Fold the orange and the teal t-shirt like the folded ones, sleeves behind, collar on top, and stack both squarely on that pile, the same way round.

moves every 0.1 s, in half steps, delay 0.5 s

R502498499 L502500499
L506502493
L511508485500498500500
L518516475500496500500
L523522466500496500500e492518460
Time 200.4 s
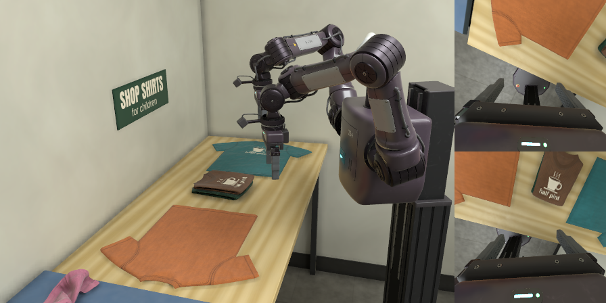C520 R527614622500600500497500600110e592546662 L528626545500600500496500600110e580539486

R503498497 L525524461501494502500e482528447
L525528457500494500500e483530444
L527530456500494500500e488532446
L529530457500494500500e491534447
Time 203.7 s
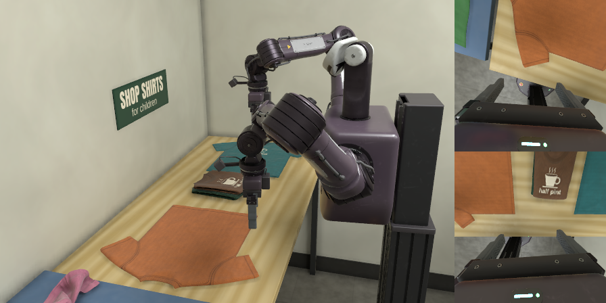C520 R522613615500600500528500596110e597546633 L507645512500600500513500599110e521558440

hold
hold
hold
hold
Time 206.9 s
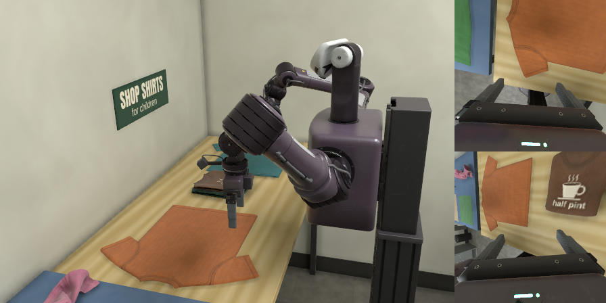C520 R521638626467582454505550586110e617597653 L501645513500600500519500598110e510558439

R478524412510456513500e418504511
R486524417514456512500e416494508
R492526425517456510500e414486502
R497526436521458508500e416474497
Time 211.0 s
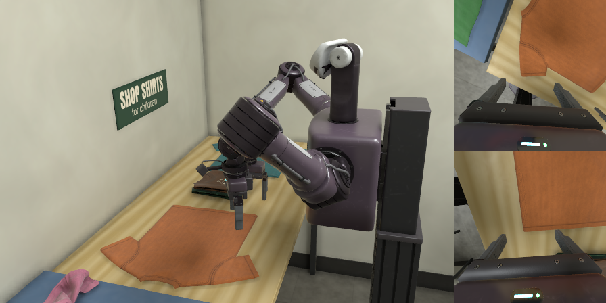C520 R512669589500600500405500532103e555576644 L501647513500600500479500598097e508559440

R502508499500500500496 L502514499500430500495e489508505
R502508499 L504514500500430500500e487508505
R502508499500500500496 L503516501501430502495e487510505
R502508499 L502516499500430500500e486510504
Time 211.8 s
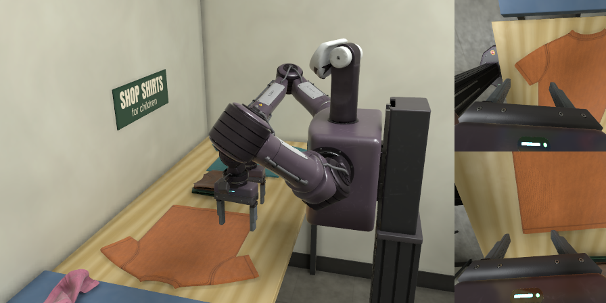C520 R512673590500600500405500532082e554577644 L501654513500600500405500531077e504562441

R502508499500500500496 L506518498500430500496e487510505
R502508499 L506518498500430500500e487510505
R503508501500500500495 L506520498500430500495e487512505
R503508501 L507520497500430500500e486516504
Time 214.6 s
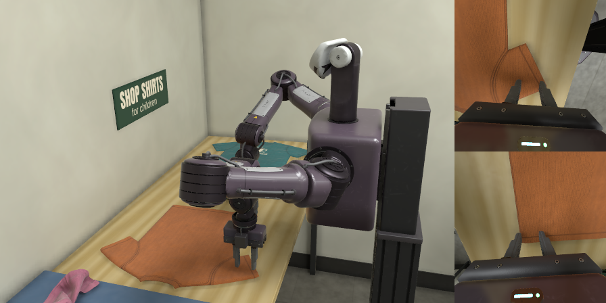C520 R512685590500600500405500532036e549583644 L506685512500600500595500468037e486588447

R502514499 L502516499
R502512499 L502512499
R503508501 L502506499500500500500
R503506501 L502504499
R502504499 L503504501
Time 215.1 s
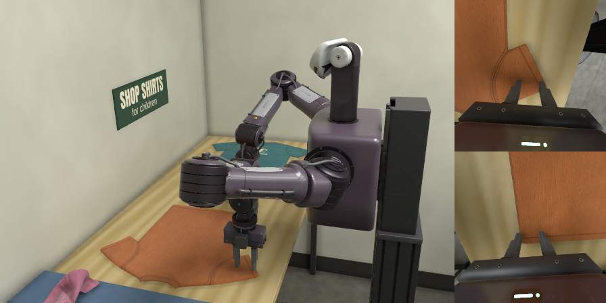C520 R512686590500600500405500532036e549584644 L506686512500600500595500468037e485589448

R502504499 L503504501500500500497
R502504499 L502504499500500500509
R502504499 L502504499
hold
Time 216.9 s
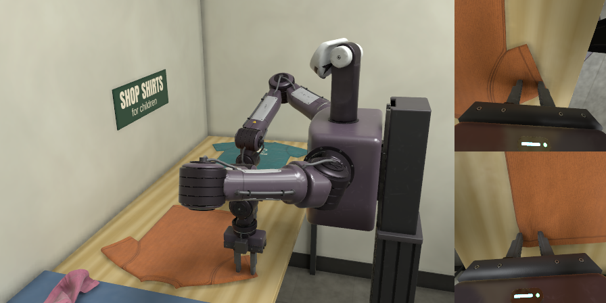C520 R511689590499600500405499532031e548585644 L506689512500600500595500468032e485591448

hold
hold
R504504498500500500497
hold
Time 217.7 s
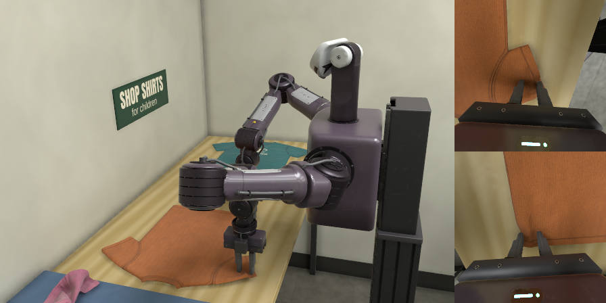C520 R511689590499600500405499532025e548585644 L506689512500600500595500468026e485591448

hold
R504506500 L502504499500500500497
hold
hold
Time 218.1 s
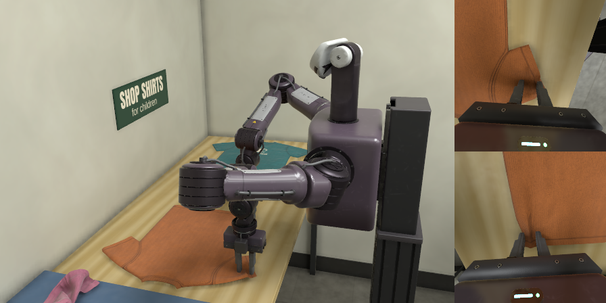C520 R511689590499600500405499532022e548586644 L506689512500600500595500468026e485591448

R504504500501500497496 L504502498500500500497
hold
L502504499
R504506500
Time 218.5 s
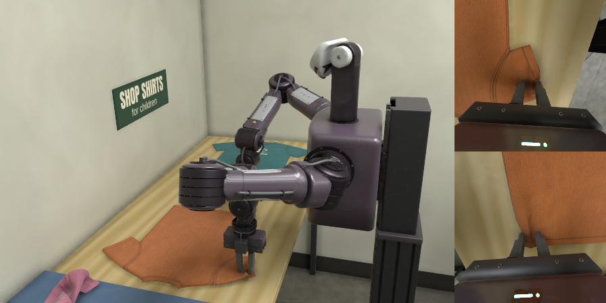C520 R511689590499600500405499532022e548586644 L506689512500600500595500468021e485591448

R504506498500500500497
hold
R504504500499500498497 L502504499498500501496
hold
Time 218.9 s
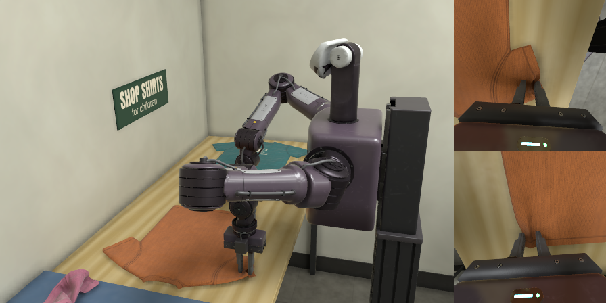C520 R511689590500600500405500532020e547585644 L506689512500600500595500468018e485591448

R504506500 L502504499500500500496
hold
L504502498500500500497
hold
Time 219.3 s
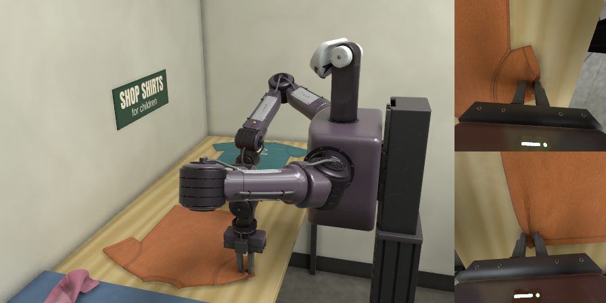C520 R511689590499600500405499532013e547585644 L506689512500600500595500468018e485591448

R504506500499500498496 L502504499500500500497
hold
hold
hold
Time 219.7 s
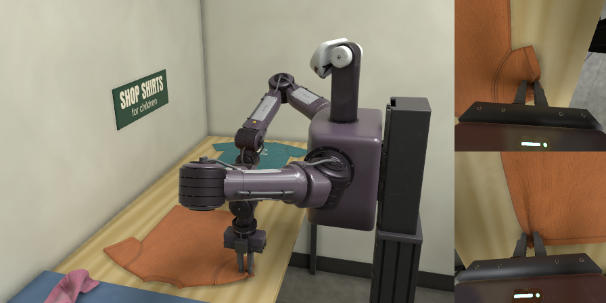C520 R511689590499600500405499532013e548586644 L506689512500600500595500468012e485591448

hold
hold
R504506500500500500497 L502504499500500500497
hold
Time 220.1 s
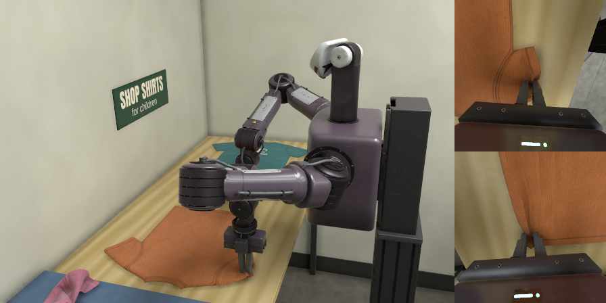C520 R511689590499600500405499531013e548586644 L506689512500600500595500468008e485591448

hold
hold
L502504499500500500503
hold
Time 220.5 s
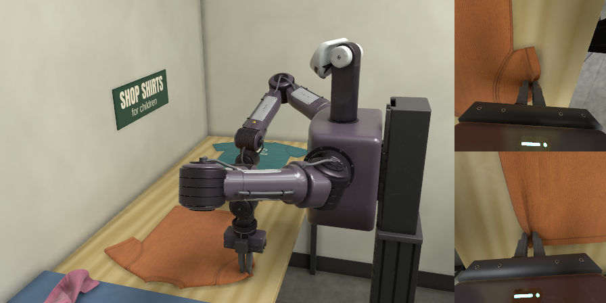C520 R511689590499600500405499531006e548586644 L506689512500600500595500468008e485591448

L502502499500500500495
hold
L502504499
R504504498
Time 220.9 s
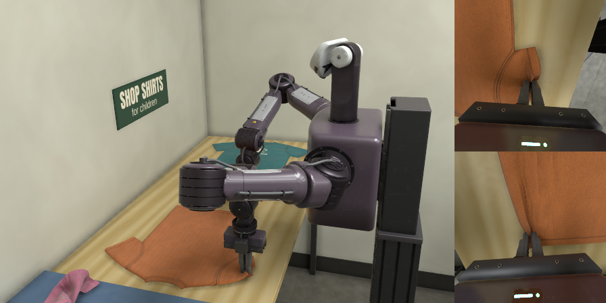C520 R511689590499600500405499531006e548586644 L506689512500600500595500468005e485591448

hold
R504506500
hold
hold
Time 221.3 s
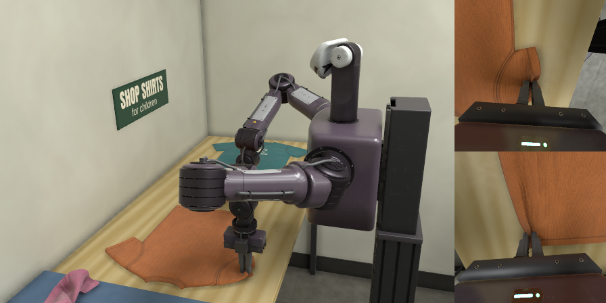C520 R511689590499600500405499531006e548586644 L506689512500600500595500468004e485591448

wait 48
R504504498 L502498499
R504502498 L502492499
R503500501 L502488499
R503496501 L500482500
R502494499 L498478501
R502492499 L496476502
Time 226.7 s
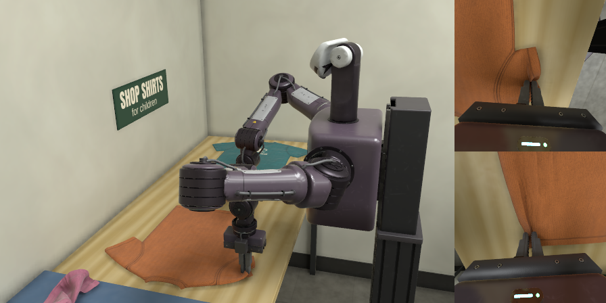C520 R511689590499600500405499531005e548586644 L506689512500600500595500468004e485591448

R500490500 L494474502
R498488501 L491472504
R496488502499500498500 L489470505497500499500
R494488502498500494500 L485468506498500496500e510472502
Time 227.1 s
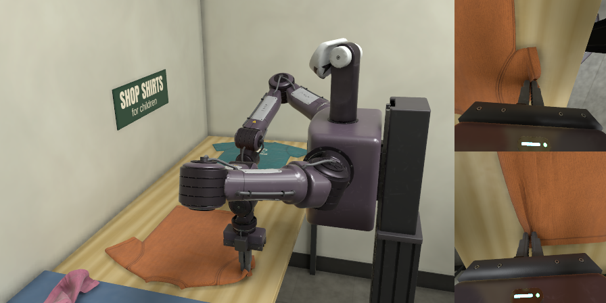C520 R511689590499600500405499531005e548585644 L506686512500600500595500468004e486589447

R494488502499500492500 L480470509497500493500e510460504
R494488501499500492500 L477470508496500491500
R494488501496500491500 L475472508497500493500
R493490503496500491500 L473474509497500493500e504476509
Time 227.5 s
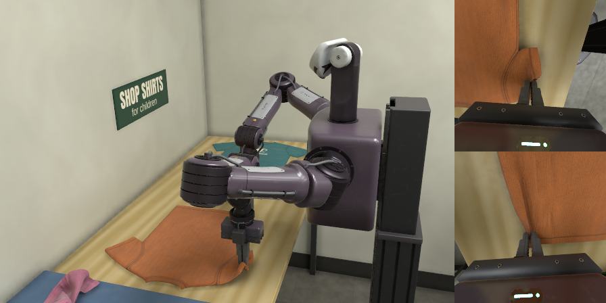C520 R511686590500600500405500531005e549584644 L504680512500600500595500468004e487586446

R493490503498500490500 L470474511496500491500e504470520
R493490503498500490500 L469476513496500491500e500476522
R491490504496500491500 L466480512497500493500e497486523
R489492505496500491500 L464482513499500492500e495492524
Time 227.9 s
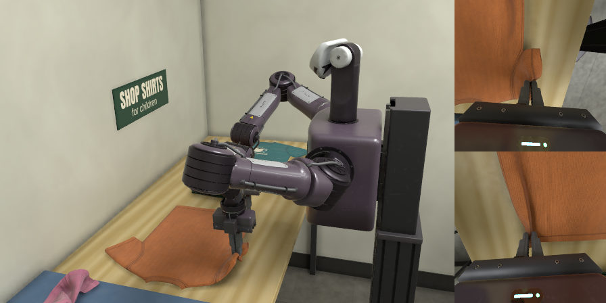C520 R509684590506600498405506532005e548583643 L499674514506600498595494468004e489580447

R489492505496500491500 L466484512499500492500e494492527
R490492502498500490500 L464486513497500493500e495484535
R490494502498500490500 L462490514496500491500e497478545
R491496504497500493500 L464492513497500493500e497484543
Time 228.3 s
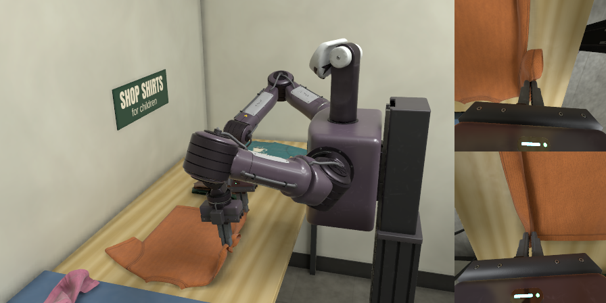C520 R507682591513599496406514531005e546583641 L492668517513599495594486469004e489575451

L479494507498500496500e496494526
R500498500499500498500 L496498502
hold
hold
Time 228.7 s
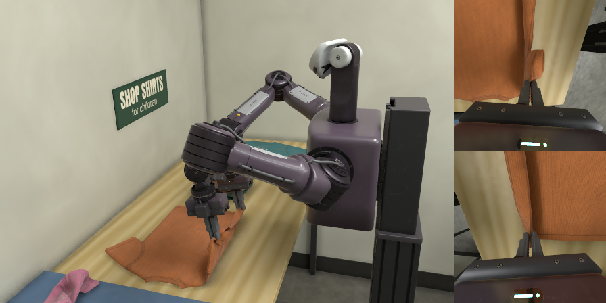C520 R504680592521598493407522531005e543582639 L483665520519598493593480469004e489571458

hold
hold
R503500501
R503500501
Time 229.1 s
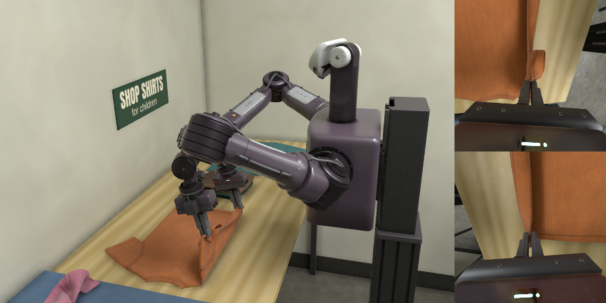C520 R503680592524597492408525530005e542582638 L479664521522597492592477469004e488570460

R503500501
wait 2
R496494502499500498500 L484496504499500498500
R490490502498500494500 L465494510498500496500
R488492503499500492500 L460498513498500494500
R489498505498500490500 L461502515
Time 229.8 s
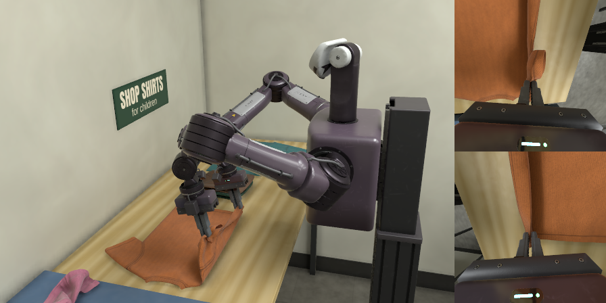C520 R503680593524597492408525531005e542583638 L479664521522597492592477469004e488570460

R491498504496500491500e480496478 L464506513498500496500
R492498501496500491500e478492474 L465508510498500496500
R491500504498500490500e477492471 L467510510498500496500
R491504504498500490500e475500472 L468514512498500496500
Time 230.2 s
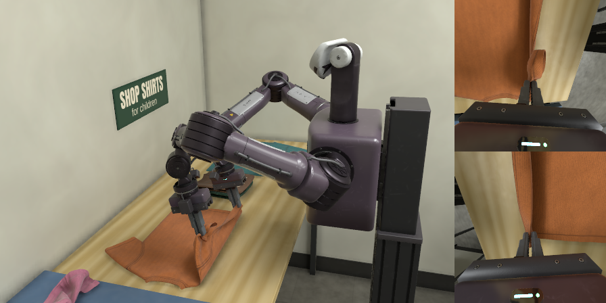C520 R501679593528596491409529530005e540582636 L473664523525596491591474469004e487570465

R493504503496500491500e476504475 L470516511500500496500
R494504502496500491500 L473518509498500496500
R494504502498500490500 L475520508498500496500
R494504502498500490495 L478522509498500496500
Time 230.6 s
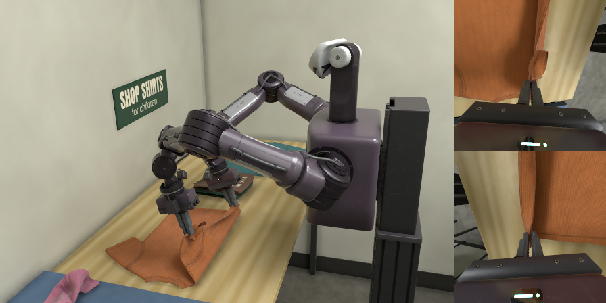C520 R499679594535593489412537530005e536581631 L464666526528596490591471470004e485572474

R496506500497500493500 L482526508498500496500
R498508501497500493500 L484526504498500496500
R498508501498500490500 L486526504500500496500
R498506501499500492500e476508465 L491524504500500496500
